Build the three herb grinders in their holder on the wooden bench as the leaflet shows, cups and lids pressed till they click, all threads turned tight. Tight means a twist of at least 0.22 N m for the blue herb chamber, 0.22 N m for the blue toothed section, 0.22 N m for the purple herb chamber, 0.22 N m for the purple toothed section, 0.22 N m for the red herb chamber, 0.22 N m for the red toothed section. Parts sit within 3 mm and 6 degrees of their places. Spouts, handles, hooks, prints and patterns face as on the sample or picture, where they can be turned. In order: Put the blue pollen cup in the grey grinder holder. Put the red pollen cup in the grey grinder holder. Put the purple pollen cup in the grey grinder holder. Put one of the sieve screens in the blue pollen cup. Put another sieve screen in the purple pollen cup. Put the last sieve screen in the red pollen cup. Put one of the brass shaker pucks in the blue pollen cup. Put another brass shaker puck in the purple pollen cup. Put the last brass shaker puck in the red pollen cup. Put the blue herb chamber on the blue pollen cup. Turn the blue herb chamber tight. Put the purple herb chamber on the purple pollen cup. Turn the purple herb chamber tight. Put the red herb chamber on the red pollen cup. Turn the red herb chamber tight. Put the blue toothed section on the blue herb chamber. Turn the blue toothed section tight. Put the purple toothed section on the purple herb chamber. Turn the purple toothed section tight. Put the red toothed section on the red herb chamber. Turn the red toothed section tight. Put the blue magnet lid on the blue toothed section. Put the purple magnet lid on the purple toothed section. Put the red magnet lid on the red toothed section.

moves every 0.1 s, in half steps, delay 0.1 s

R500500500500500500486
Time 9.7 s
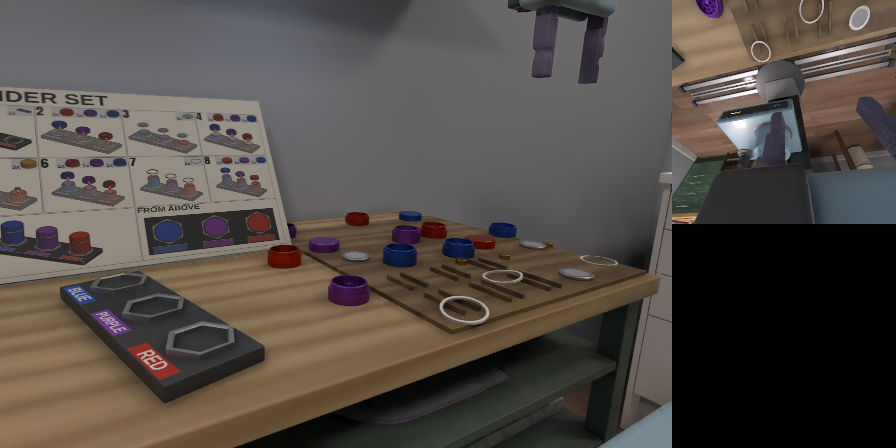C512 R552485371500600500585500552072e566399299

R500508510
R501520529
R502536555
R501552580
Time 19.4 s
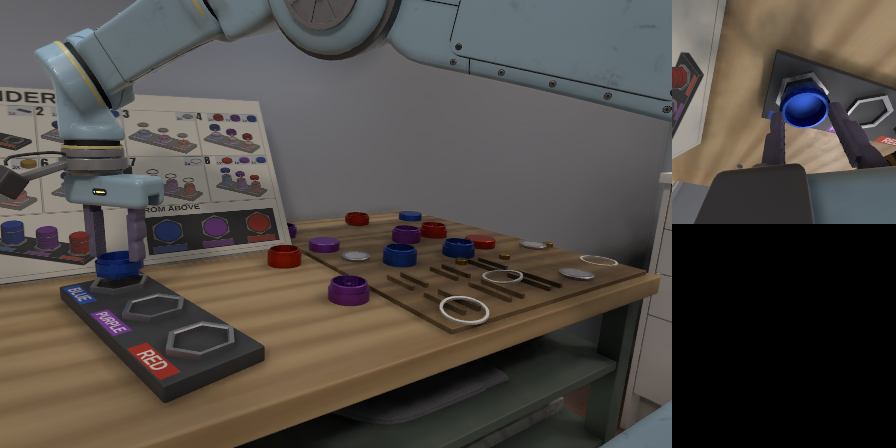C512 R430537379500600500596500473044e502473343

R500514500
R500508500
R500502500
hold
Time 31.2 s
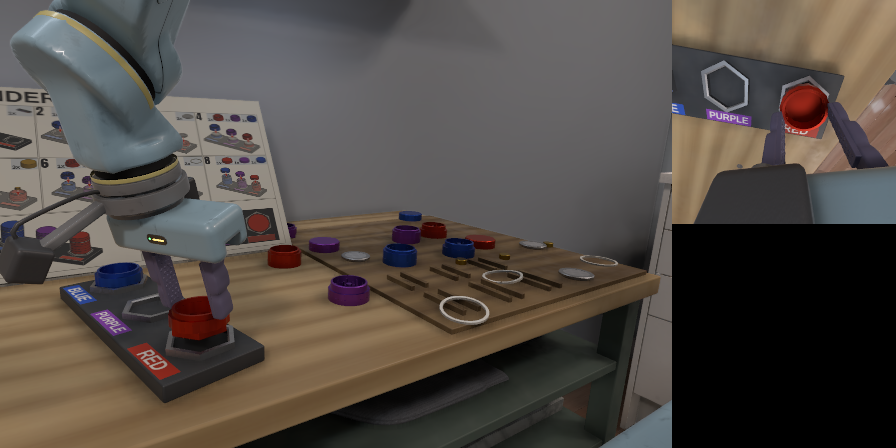C512 R465538346511596526592501461044e513439298

R500512498
hold
hold
hold
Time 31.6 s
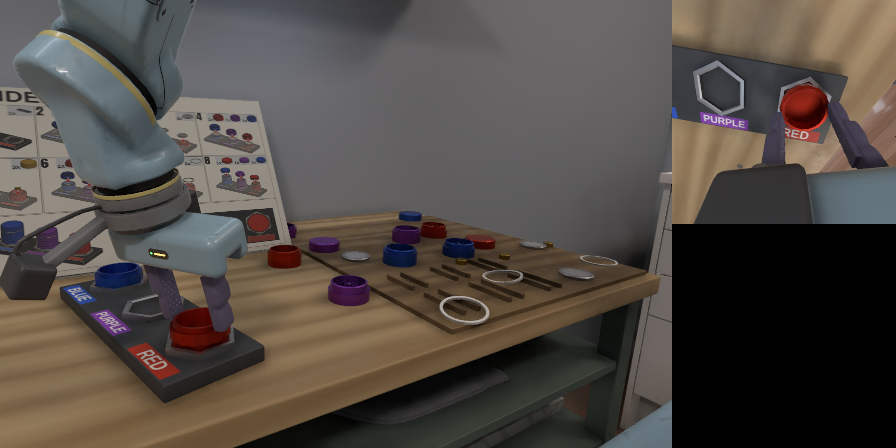C512 R465540345510596526592501461044e512440298

hold
hold
R502500500
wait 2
R500502500
R500506500
R500510500
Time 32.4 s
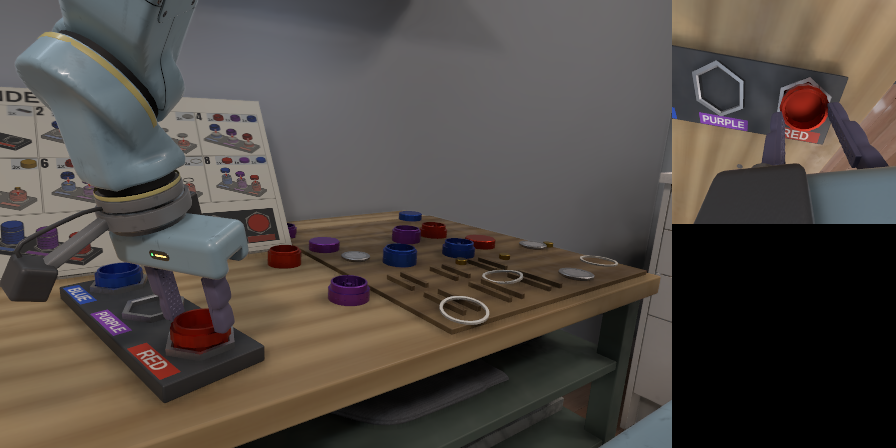C512 R465540345510596526592501461044e512440298

R502512500
R502516500
R502522500
R502526500
R502532500
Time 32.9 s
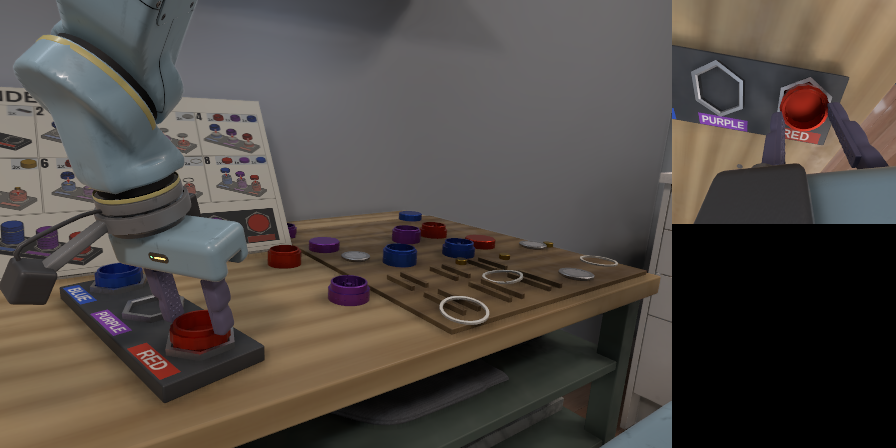C512 R465541345510596526592501461044e511441298

R502536500
R502542500
R502546500
R498502502500500500500
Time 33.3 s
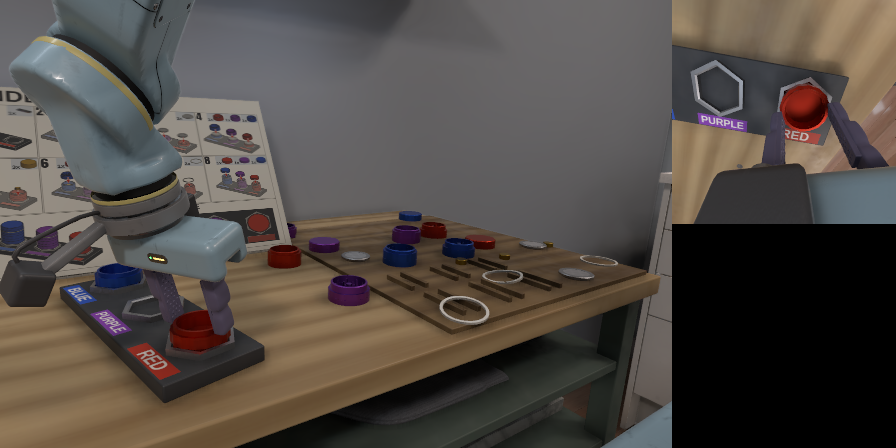C512 R465541345511596527592500461044e511442298

R500502500
R500502500498500502500
hold
hold
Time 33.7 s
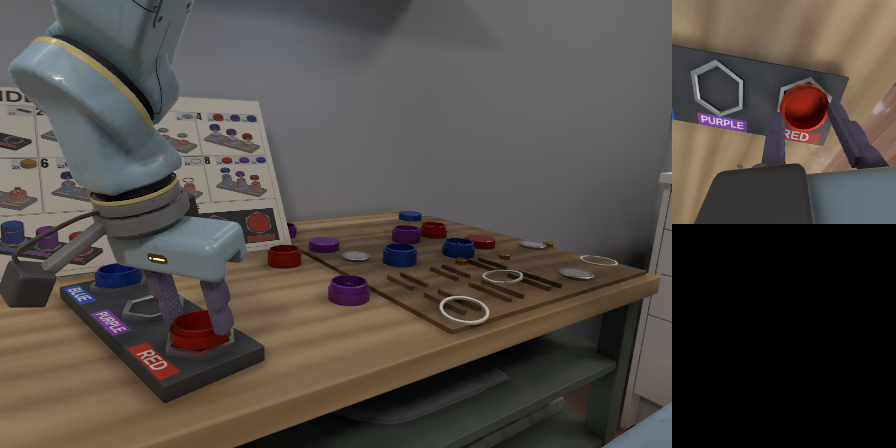C512 R465541345511596527592500461044e512441298

hold
R500502502500500502510
R498502502
hold
hold
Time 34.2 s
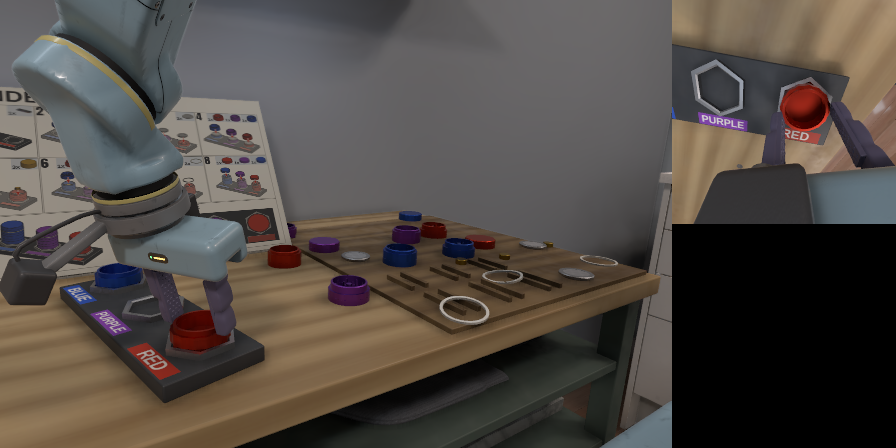C512 R465541345511596526592501461051e512441298

hold
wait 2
R499482504500502500500
R504460513500506502518
R520446543500524508500
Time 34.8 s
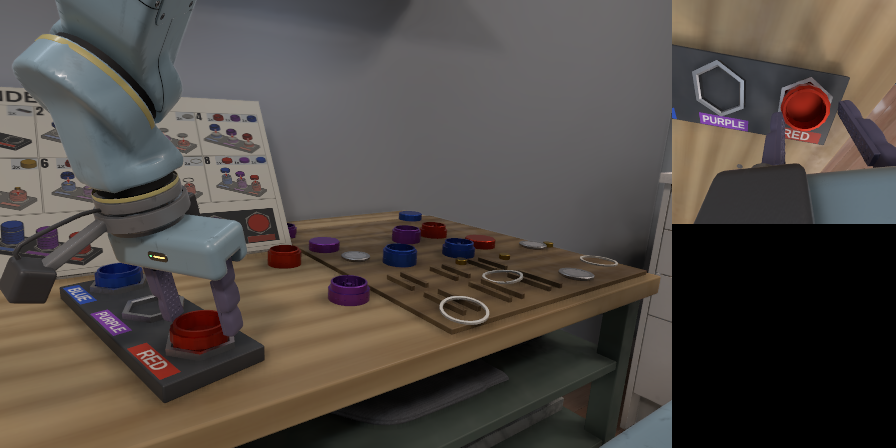C512 R465539346511596526592501461054e512440298

R537446581499544514500
R552466610497560518500
R560486622499568518500
R565498627499574518500
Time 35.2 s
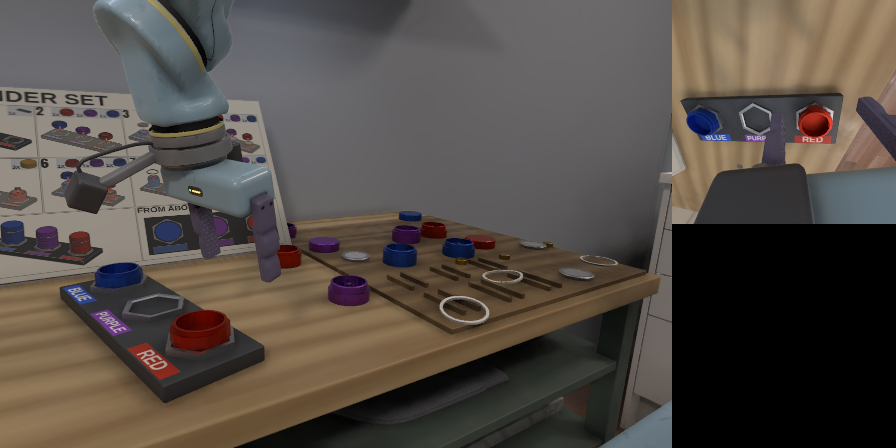C512 R472529361509597522576508436072e517434306

R570500624497574518500
R570500620497572518500
R573500618497574516500
R572502614495574513500
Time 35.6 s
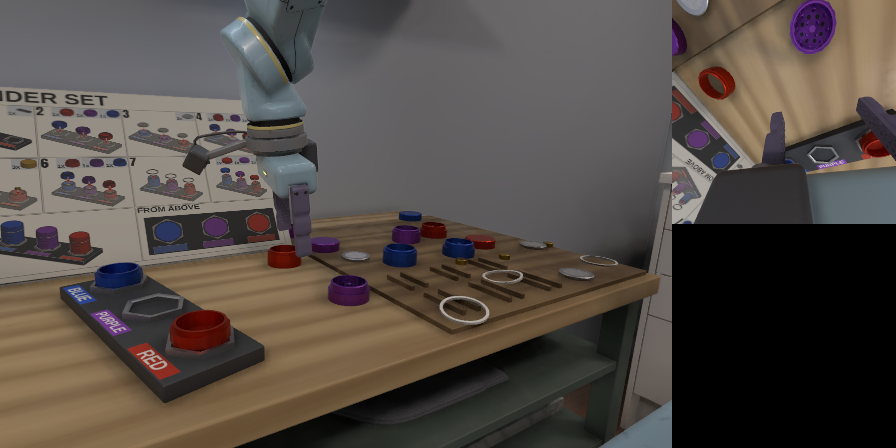C512 R486529388506599516530513405072e517434323

R572504612494574511500
R571504607494574511500
R570506603494574511500
R564506602494572509500
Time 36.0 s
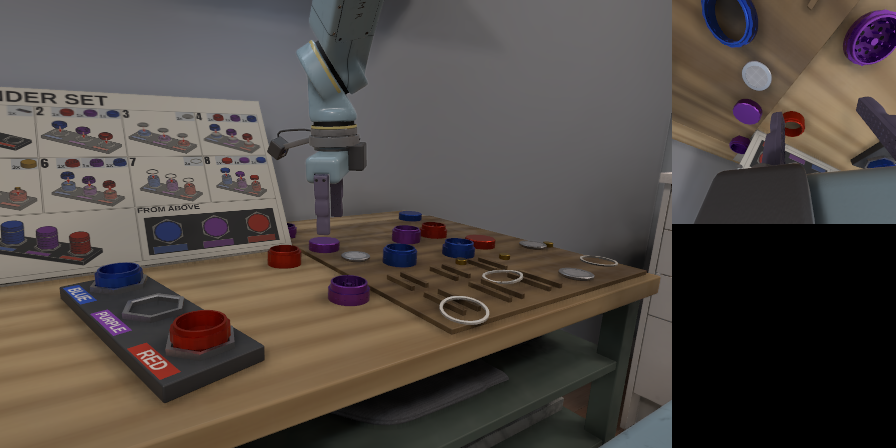C512 R501530412504600508473509404072e518440341

R553508602495572507500
R532512598495568505500
R511514592495562503500
R486516583497552504500
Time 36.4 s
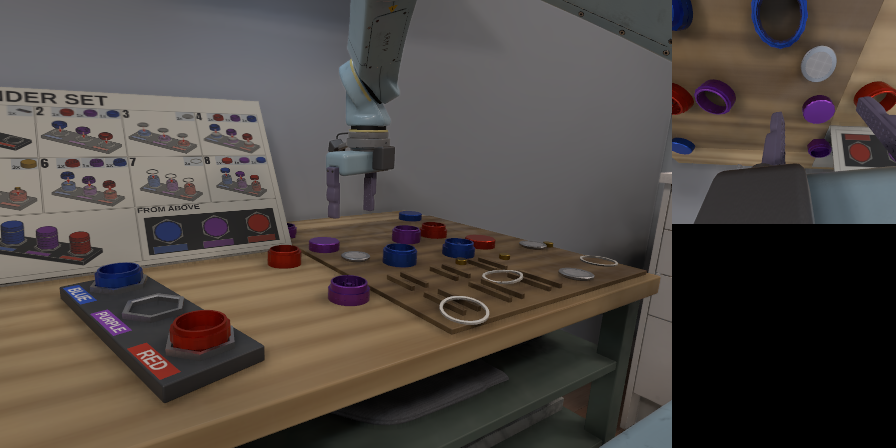C512 R512531434501600502427502432072e520451359

R469516575500542502500
R455518565500532502500
R447518555500526500500
R451516543500520500500
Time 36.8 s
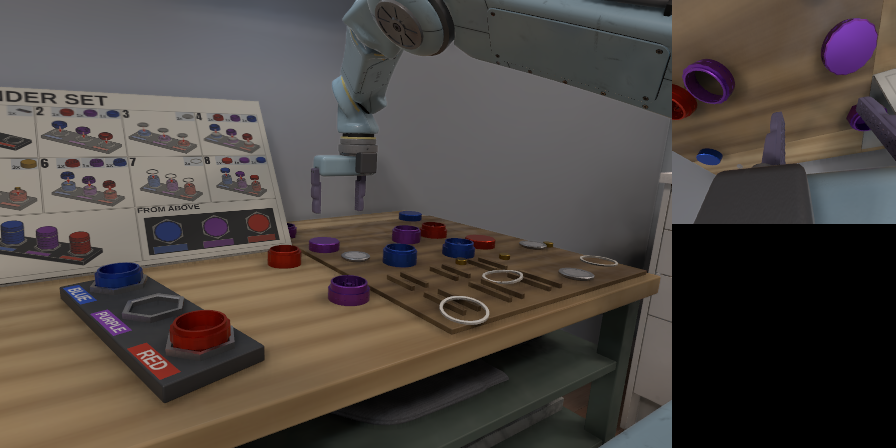C512 R507534451500600500408500461072e523468374

R461512531502514500500
R476506518
hold
R496500499500500502500
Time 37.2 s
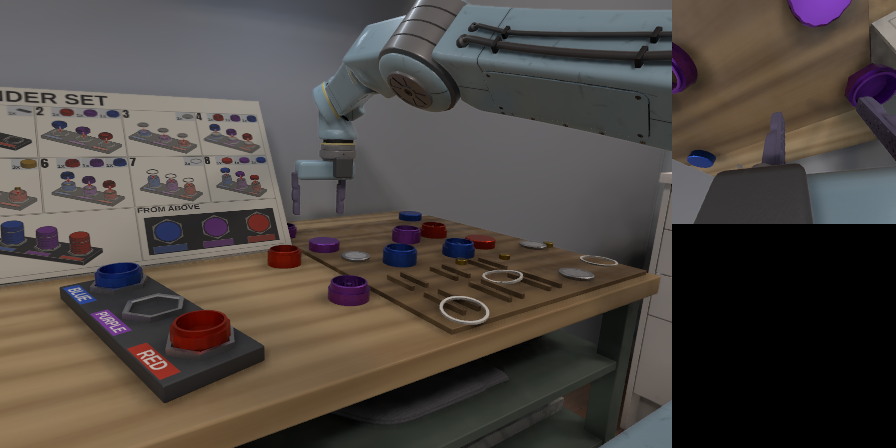C512 R499537458501600500404501472072e527480383

R498498500
R500500500500500500500
R500502500
R490514500499500506500
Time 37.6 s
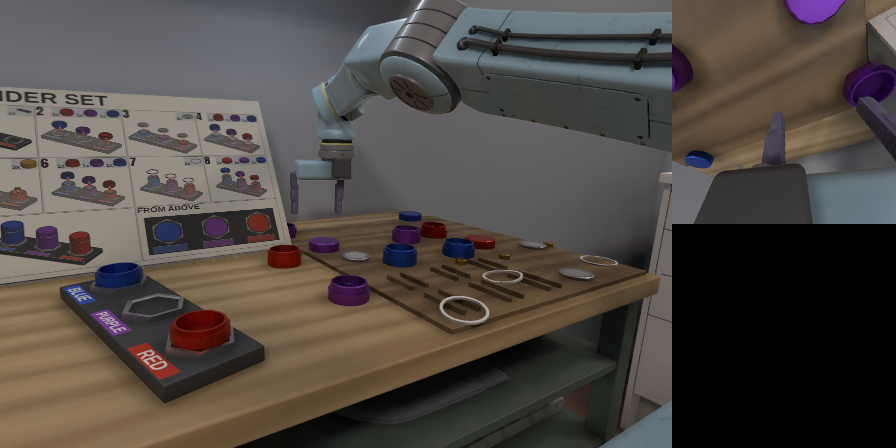C512 R498537458500600500404500472072e527480383

R481530502497500514500
R483536503495500513500
R492532500
R504522501
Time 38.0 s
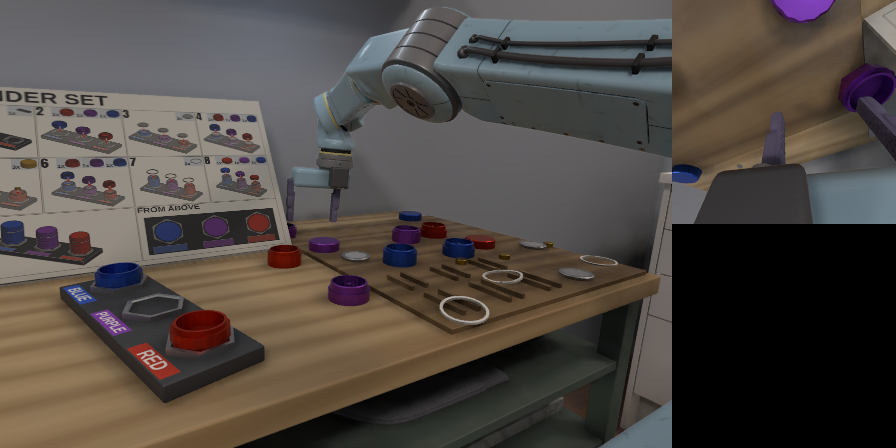C512 R495542458493600498404493472072e528483385

R514510503
R529500508502500498500
R540496512503500496500
R548496513501500494500
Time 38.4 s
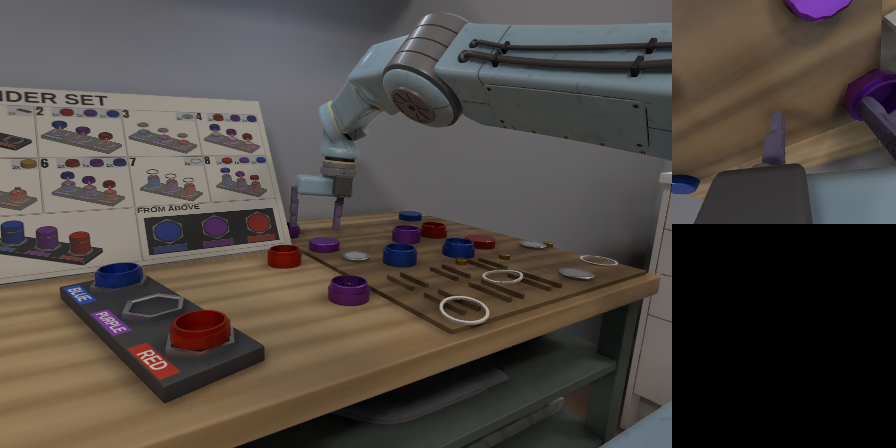C512 R498545459493600498404493472072e528483385

R552496514502500492500
R554494515502500492500
R552492514502500492486
R529484510
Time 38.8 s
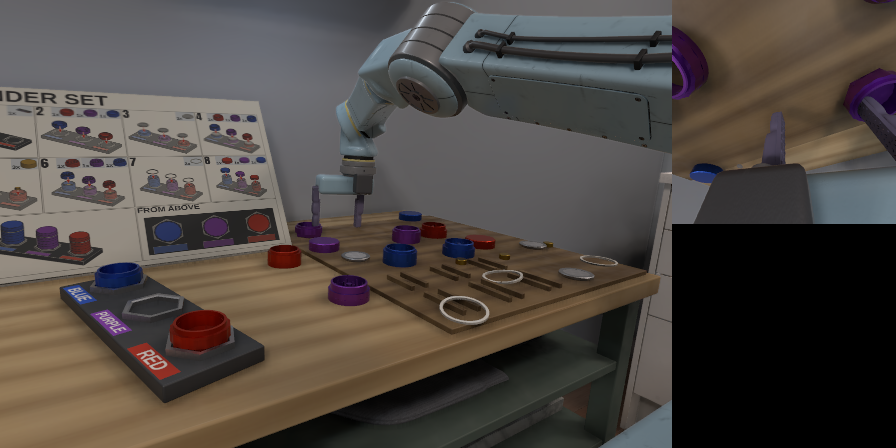C512 R509544462498600499404498472072e530480386

R500472500
R465470489
R438476482
R432484483
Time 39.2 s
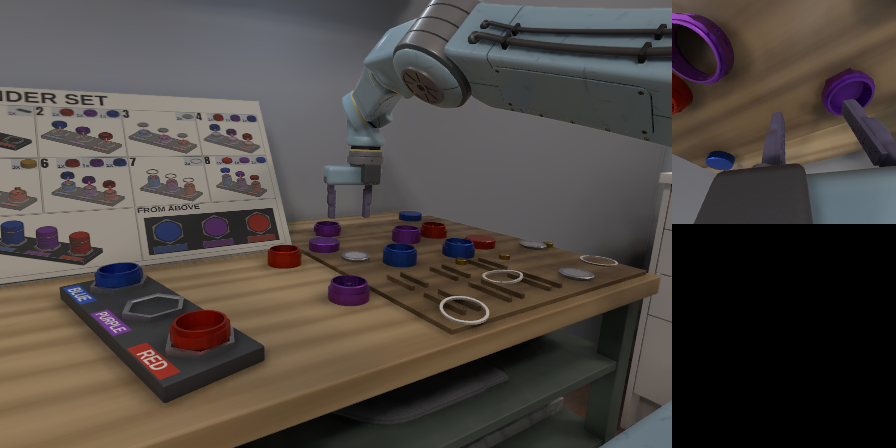C512 R510539463500600500404500472058e531478386

R446488485
R469494492
hold
hold
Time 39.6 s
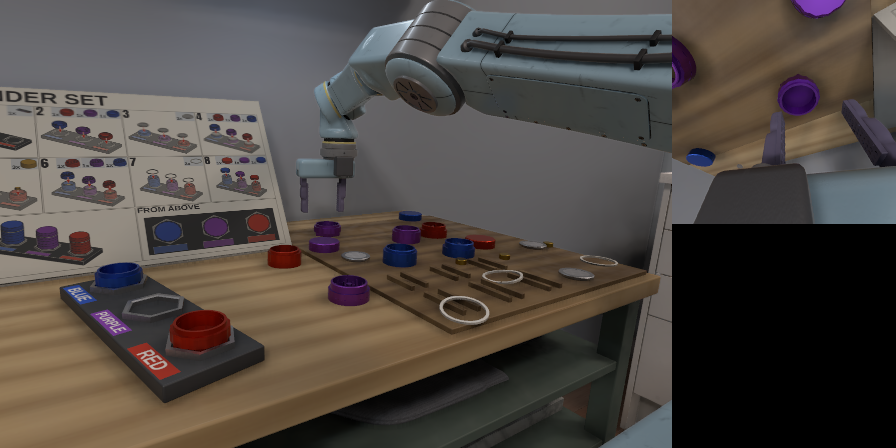C512 R499536459500600500404500472058e529480385

hold
hold
R508508502
R513516505
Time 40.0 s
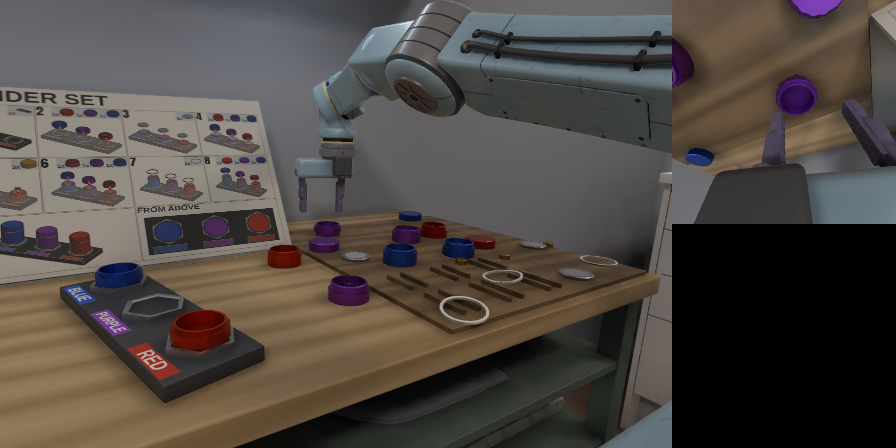C512 R499536459500600500404500472058e529480385

R511520504
R506520501
R500520500
R498518500
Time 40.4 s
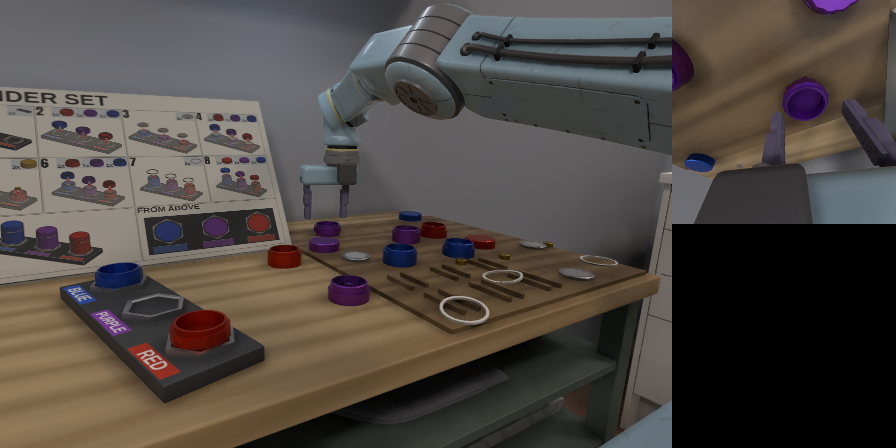C512 R501540460500600500404500472058e529481385

hold
R500504500500500500460
R498502500500500500460
R498500500500500500460
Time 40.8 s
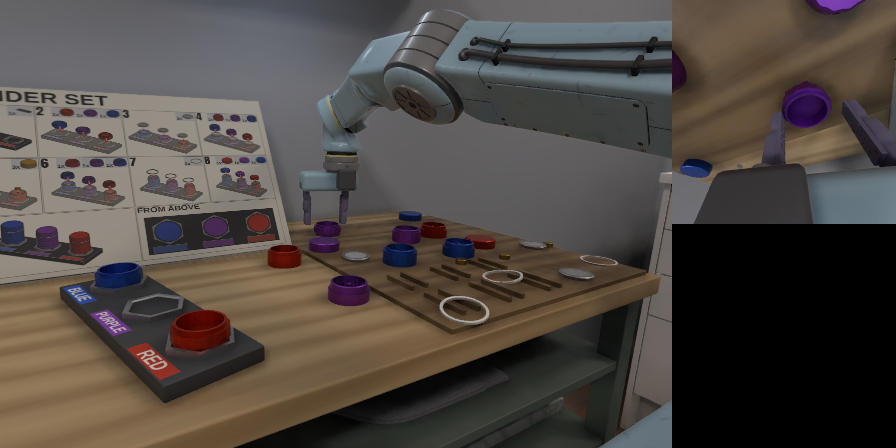C512 R500542460500600500404500472058e529483385

R498500500500500500460
R500500500500500500490
R500500500500500500490
R500498500500500500490
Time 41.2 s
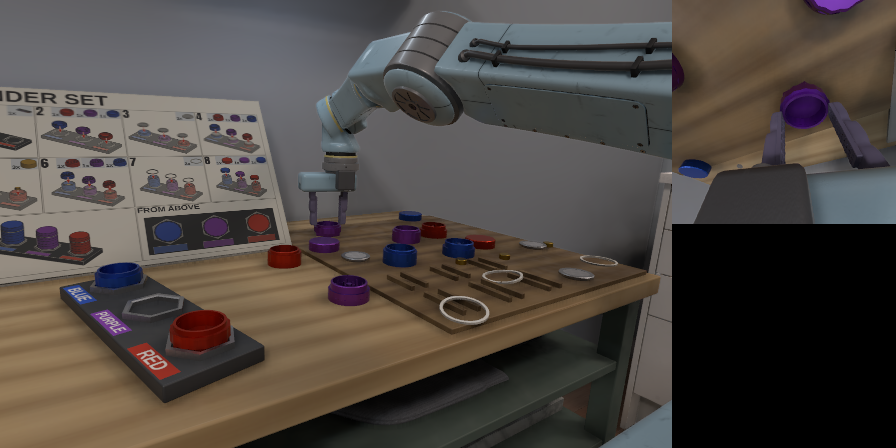C512 R500543460500600500404500472044e529483385

hold
hold
hold
R500478498
R499454494500498500500
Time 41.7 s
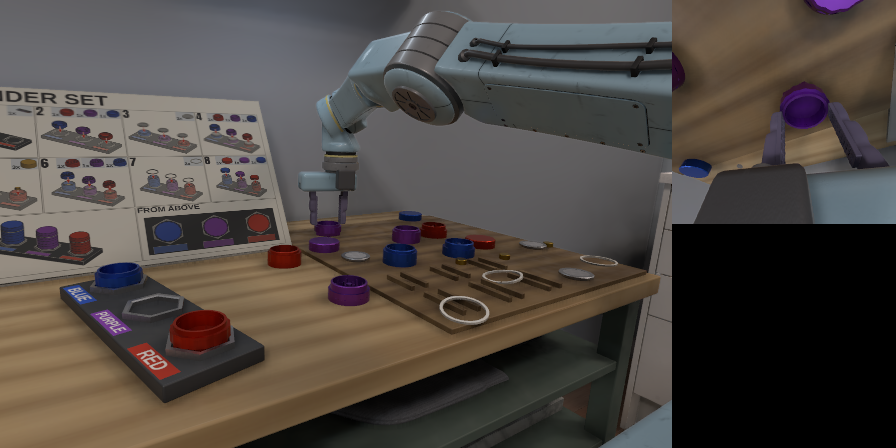C512 R500542460500600500404500472044e529483385

R498434467502492500500
R497432440500486498500
R494452415500482498500e450418411
R496484405500478500500
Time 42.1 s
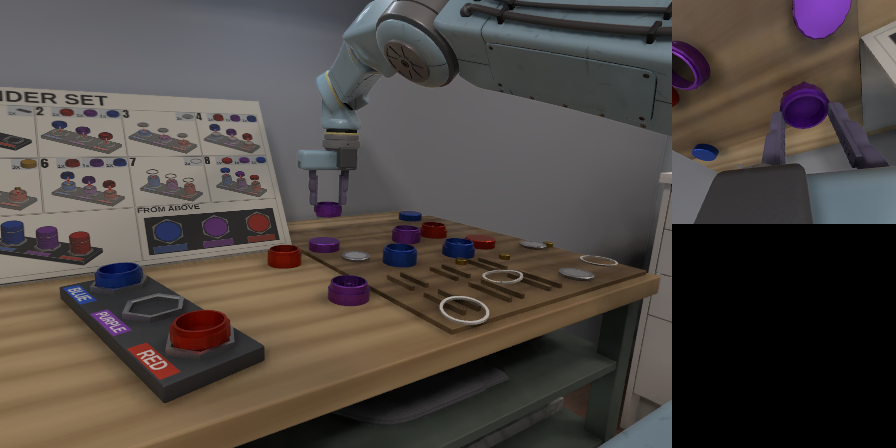C512 R500530453500600500406500467044e524470377

R490500394500474500500
R484504385498470498500
R473506379498466498500
R464508381500462500500
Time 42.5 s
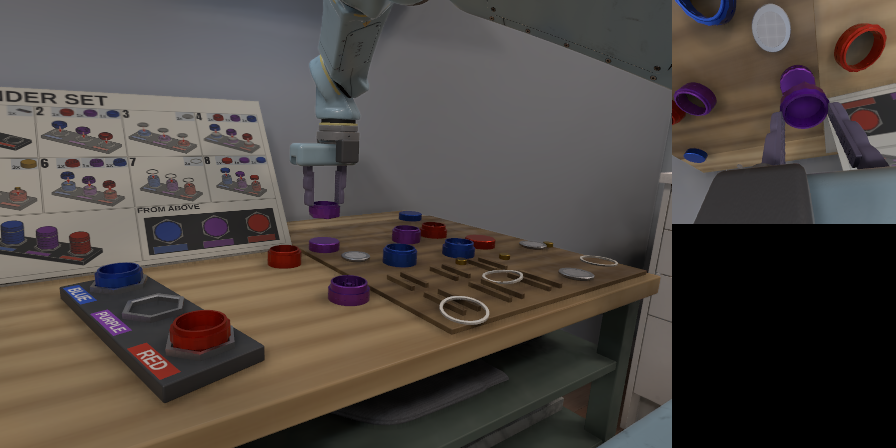C512 R498529431500600500414500449044e515455356

R453508385500460500500
R443508387500458500500
R432508391498454498500
R426508398498452500500
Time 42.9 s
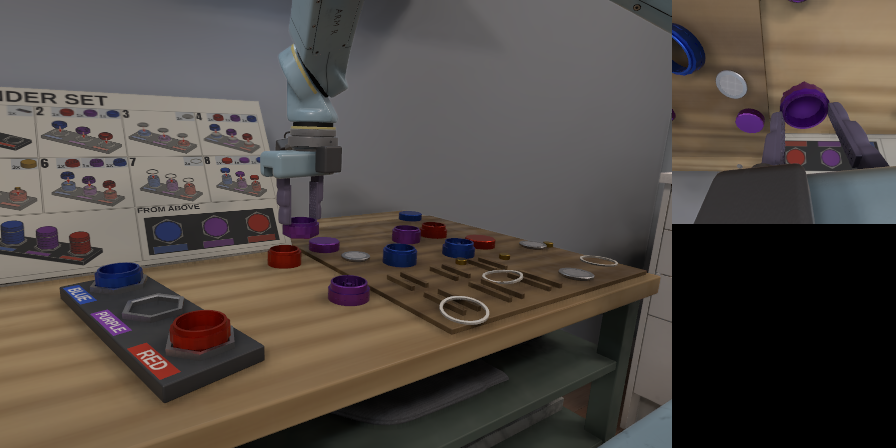C512 R489530406500600500433500426044e512446337

R418508400500452500500
R411508403500450500500
R408510409500450500500
R407510413498452502500
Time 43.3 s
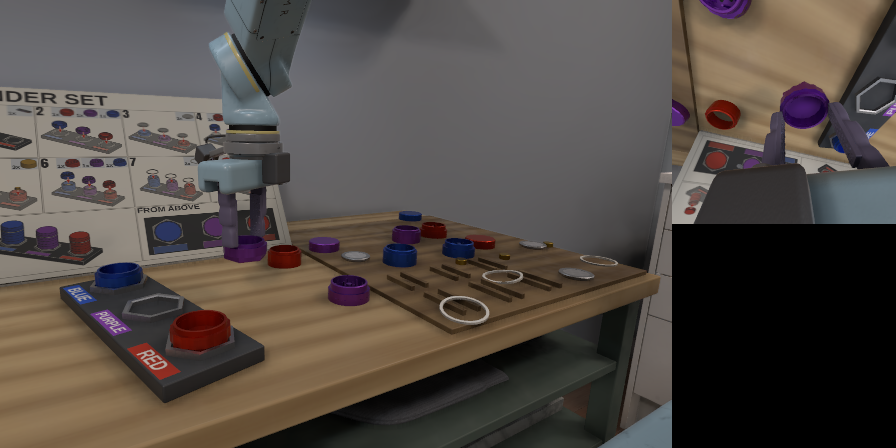C512 R472532384500600500464500407044e509445323

R419508423498458502500
R442506444500470500500
R464504466500482500500
R485502485500492500500
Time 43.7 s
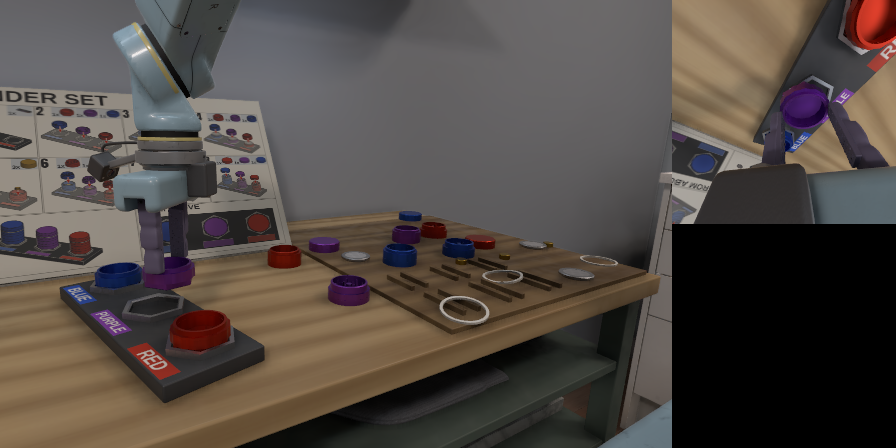C512 R455534368500600500494500400044e506449316

hold
hold
R500498502
R500502502
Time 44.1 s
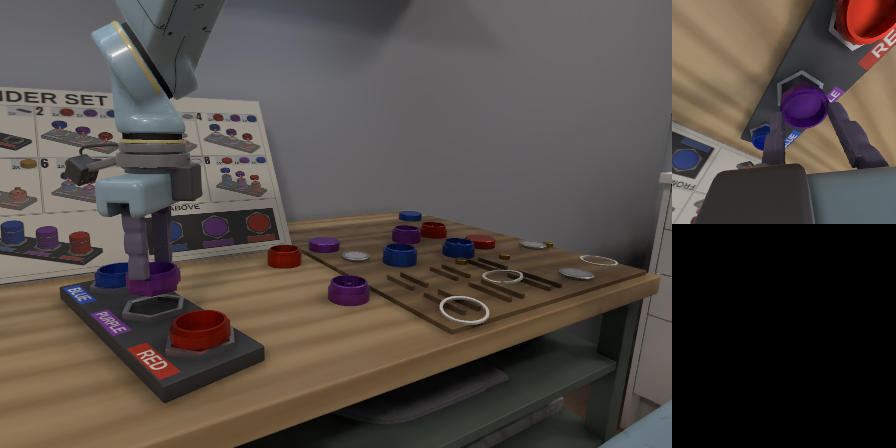C512 R453534366500600500497500400044e506449315

R500514502500502500500
R498520502
R498520502500502500500
R500516500
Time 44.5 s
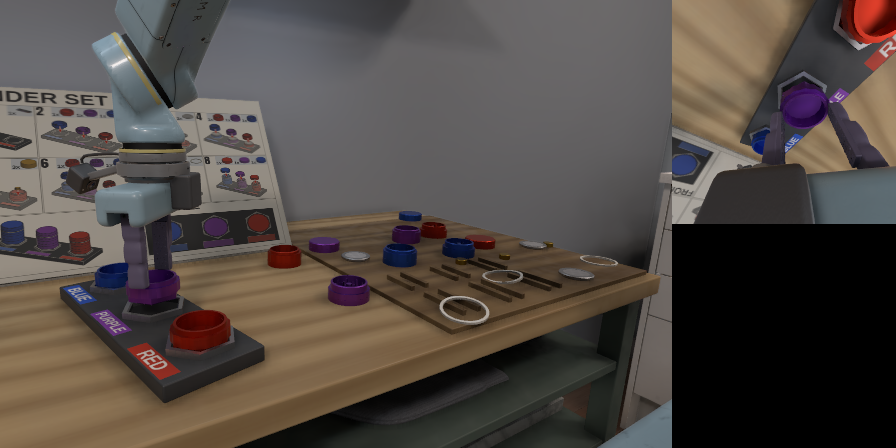C512 R453537366500600500496500400044e505451316

R500514500
R500510500
hold
hold
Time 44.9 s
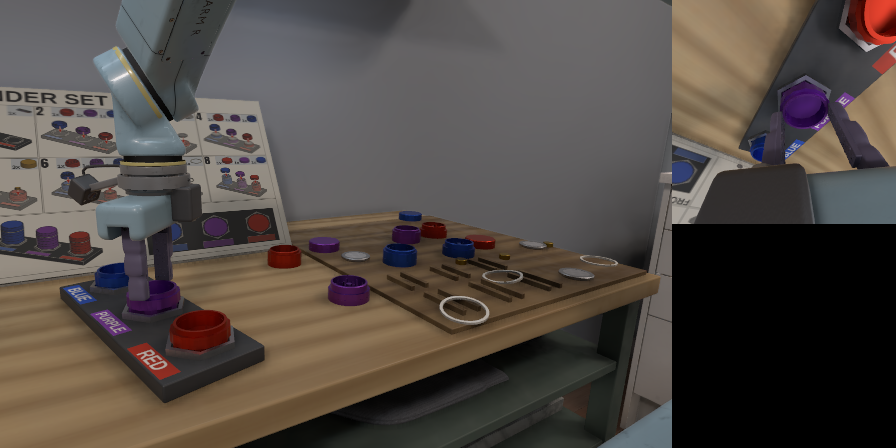C512 R453540366500600500496500400044e504453316

hold
R500502500
R500506500
R500510500
R500512500
R500516498
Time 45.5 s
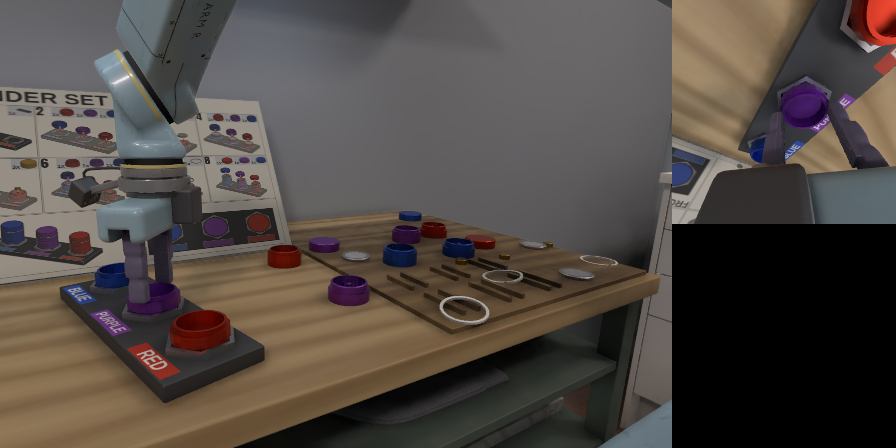C512 R453541366500600500496500400044e504453317

R500522498
R502526498
R502532500
R502536498
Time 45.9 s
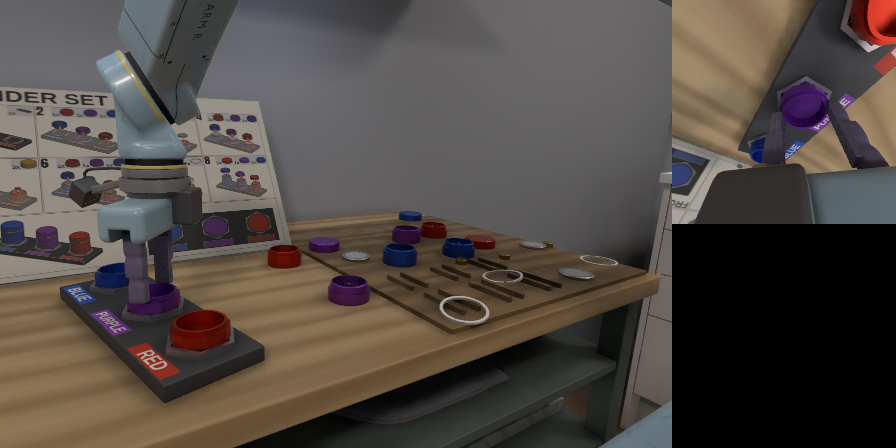C512 R453541366500600499496499400044e504453317

R502540498
R502546498
R502550498
R502552498
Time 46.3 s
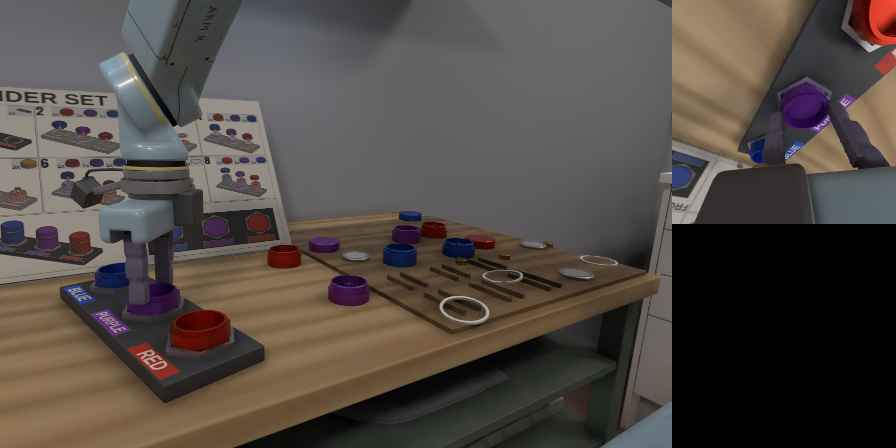C512 R453541366499600498496498400045e504453318

R502556498
R498504500500500498500
hold
hold
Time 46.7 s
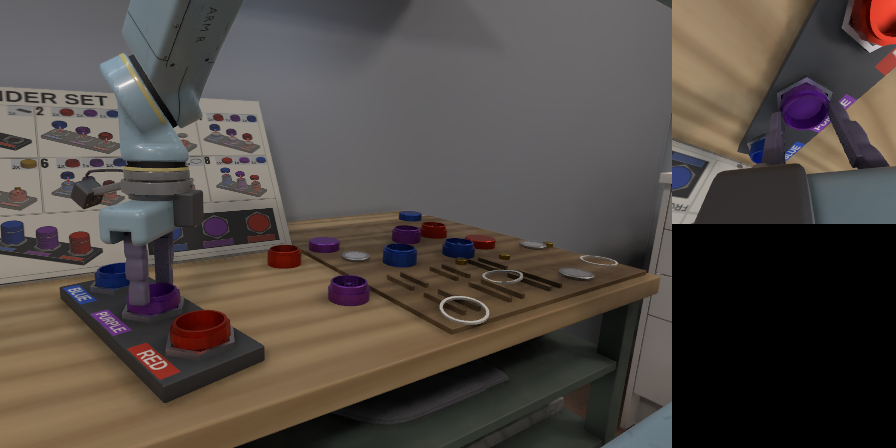C512 R453541366499600498496498400044e504453317

hold
hold
hold
R500504502502500498510
R502504502
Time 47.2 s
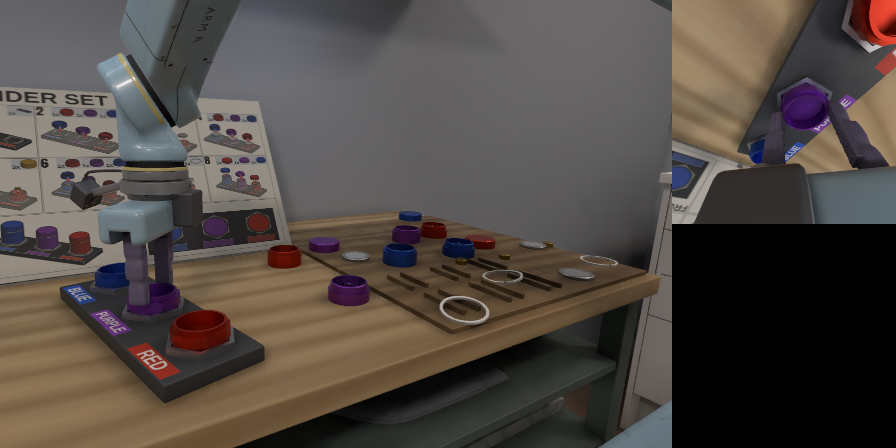C512 R453541366500600499496499400044e504453317

hold
R502504502
hold
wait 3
R501482504500498500500
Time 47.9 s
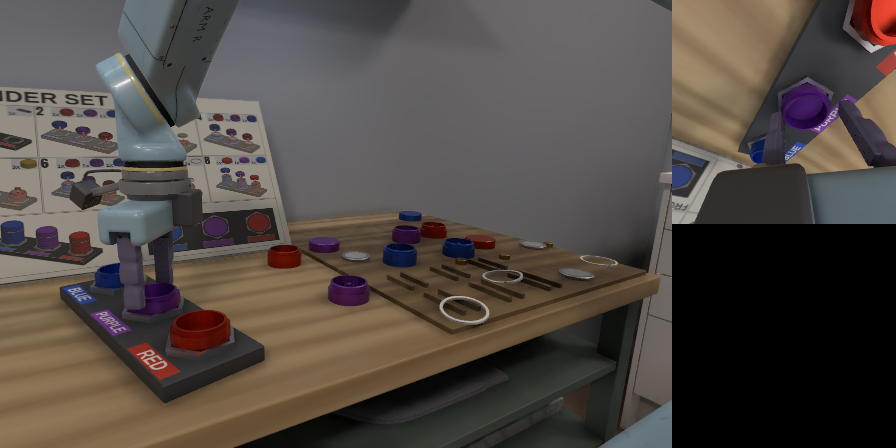C512 R453541366500600499496499400054e504453317

R506460511500490500500
R527456538502460500500
R549472564500430500500
R564484582500412500500
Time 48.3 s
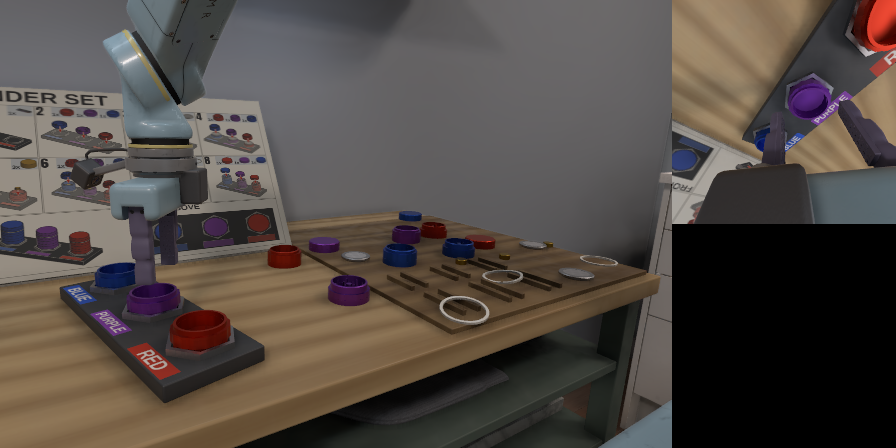C512 R455535370500600500509500400054e507448320

R570492581500404500500
R570494579500402500500
R573496577500404500500
R577496574500402500500
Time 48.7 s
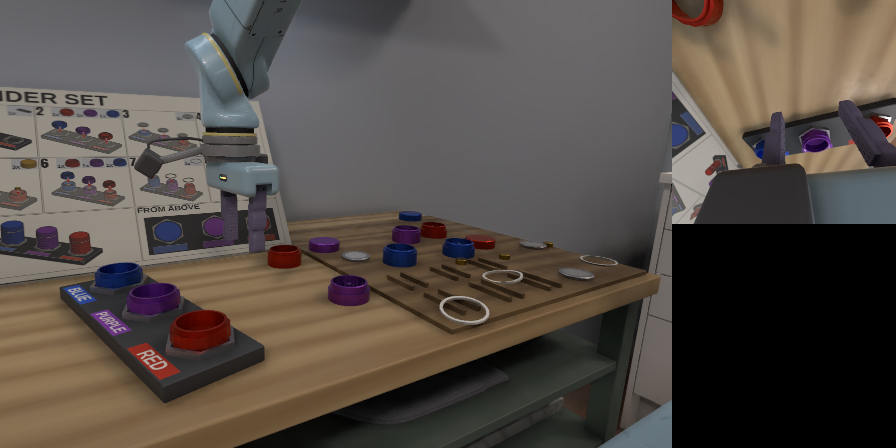C512 R470532388500600500571500429054e516440337

R578494570500402500500
R584496571500402500500
R586498570500402500500
R585514565500408500500
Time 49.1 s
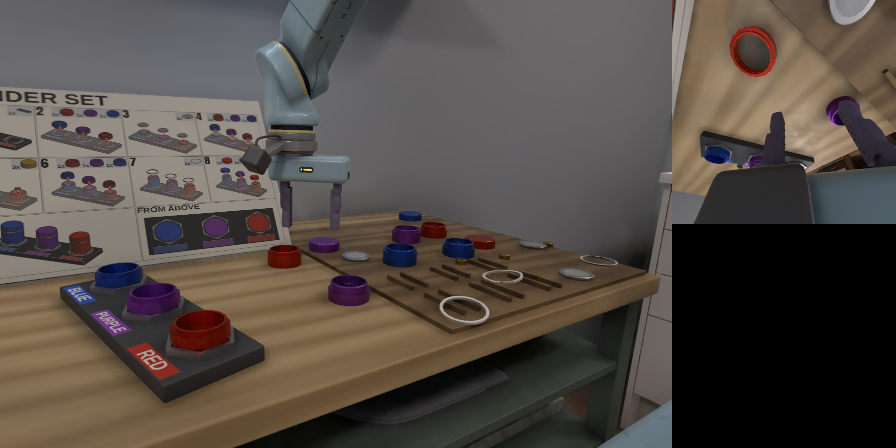C512 R487532404500600500600500495054e529435353

R576532558500420500500
R550544536500448500500
R523544517500476500500
R506528503
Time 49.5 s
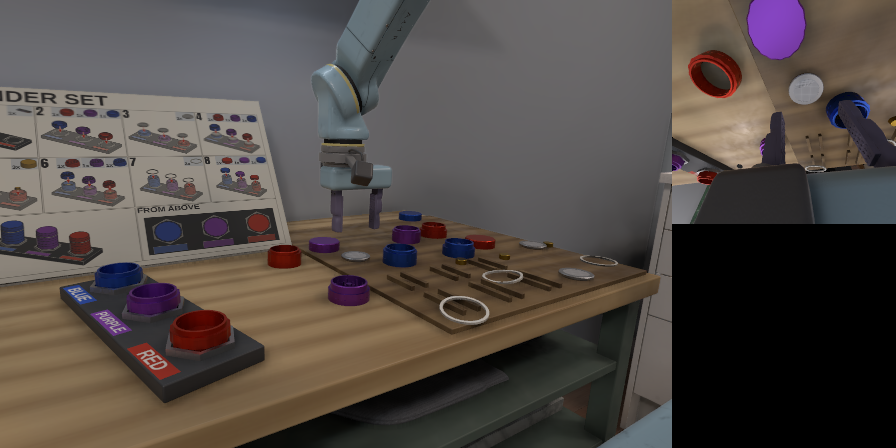C512 R502537416500600500587500550054e541435367

hold
hold
hold
R498510498
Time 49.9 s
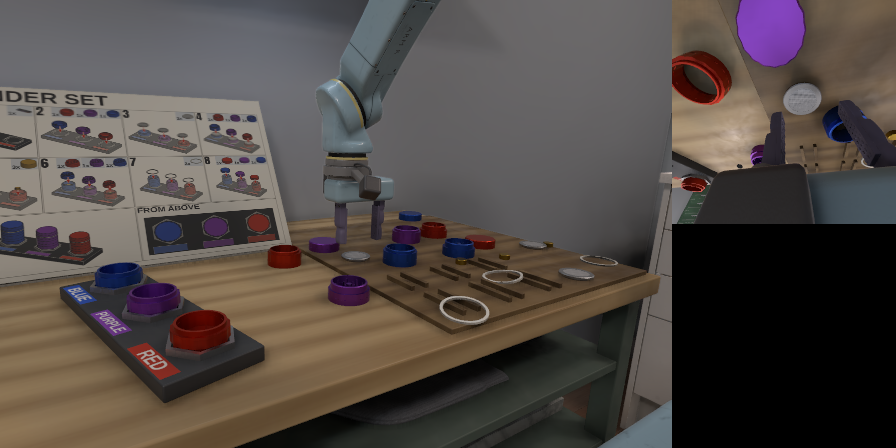C512 R503541417500600500585500552054e540437368

R497518495
R497522495
R500518498
R502516500
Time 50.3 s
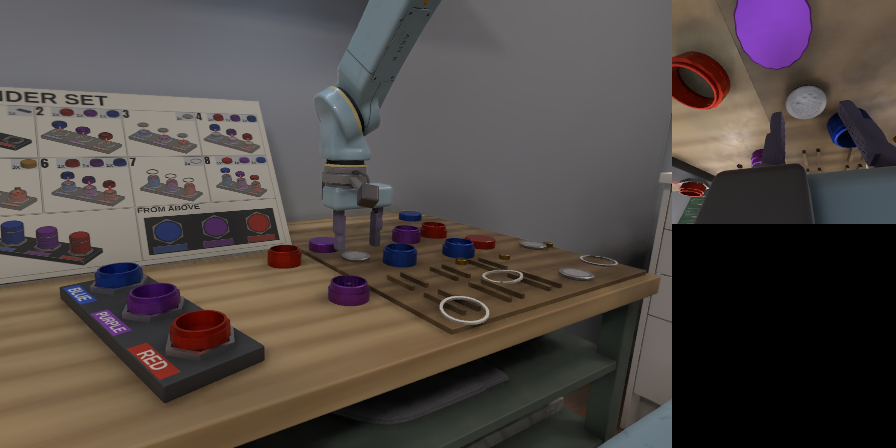C512 R503544416500600500585500552054e539439369

R502516500
R502510500
R500504500500500500486
R500500502
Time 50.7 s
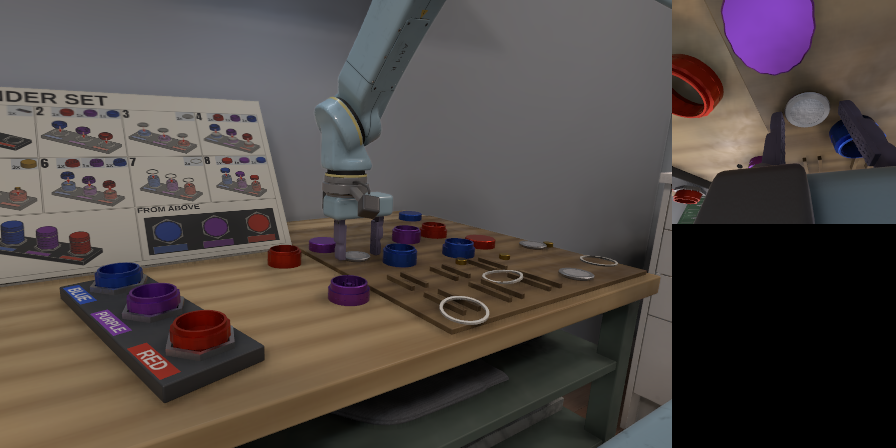C512 R503547416500600500585500552054e539440370

hold
hold
hold
hold
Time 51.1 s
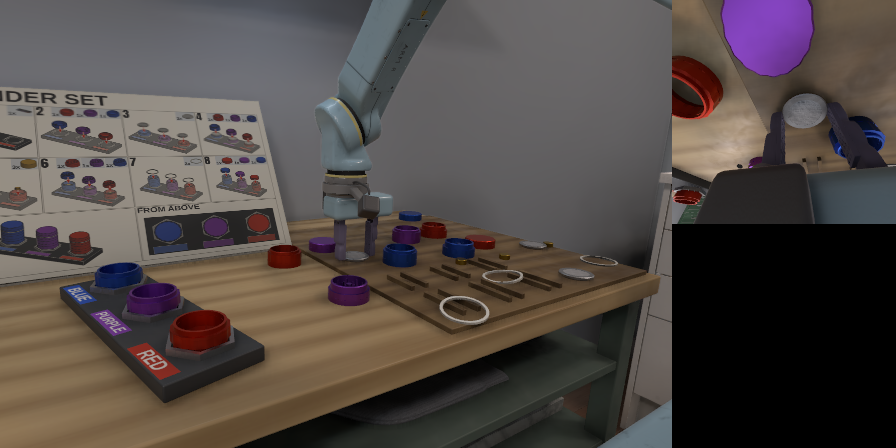C512 R503547416500600500585500552043e539440370

R502500500500500500496
hold
hold
hold
R496478497
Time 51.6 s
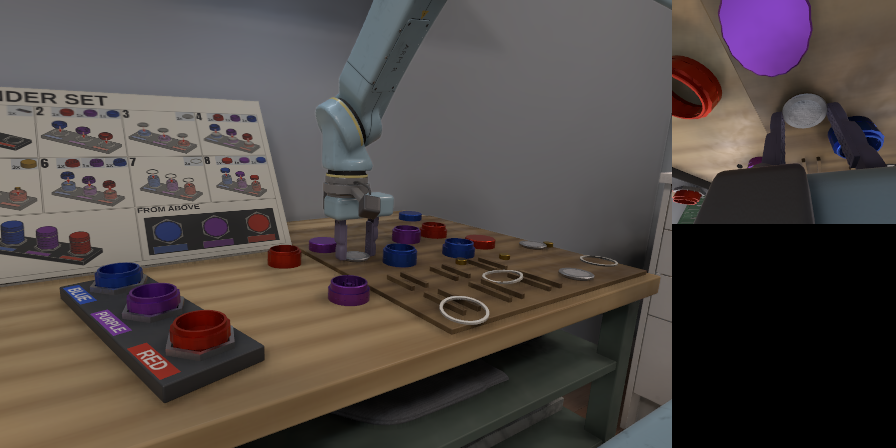C512 R503547416500600500585500552043e539440370

R489458494500504500500
R457456479500512500500
R420470462500522500500
R397482452500528500500
